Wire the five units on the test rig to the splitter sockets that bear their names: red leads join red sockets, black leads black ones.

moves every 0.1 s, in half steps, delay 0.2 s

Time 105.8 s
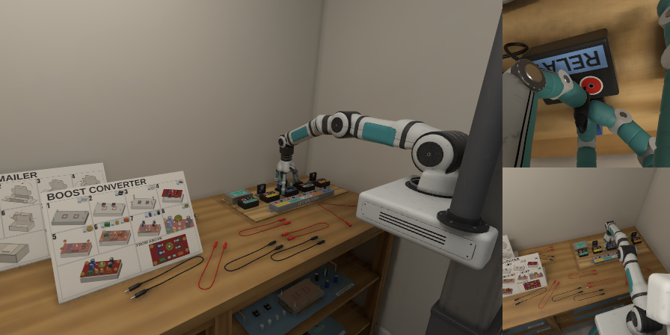C517 R553628602507599512416499554007t500486634i589472645m505507632r493510631l411471645e593532509

hold
hold
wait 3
R502500497
R503504499
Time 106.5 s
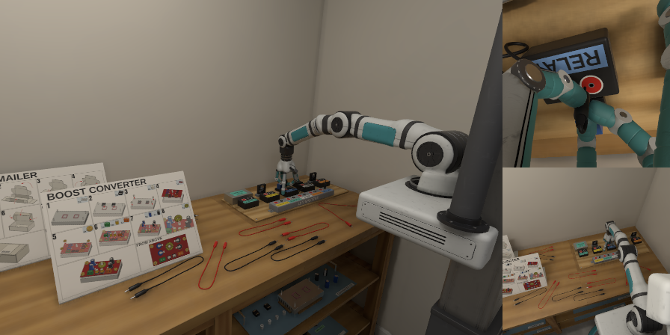C517 R553628602507599512416499554007t500486634i589472645m505507632r493510631l411471645e593531509

R511502505503500502500
R520500509508500503500
R525500512t500512491m494492493r504493495
R525500512
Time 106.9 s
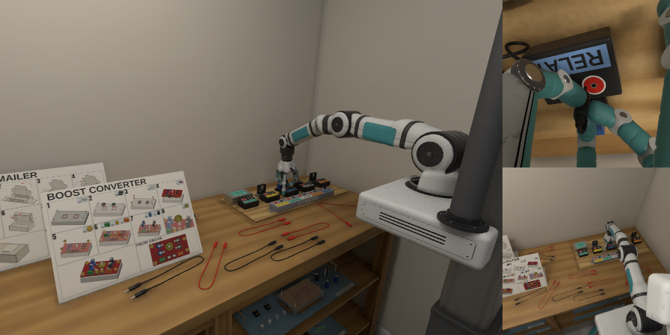C517 R554628603506599514416498554007t500486634i589472645m505507632r493510631l411471645e593531509

R524500514t500513490m494491492r505493494
R526500515t500514488m493490491r506491493
R526500515t500516486m492489489r507490491
R526498515
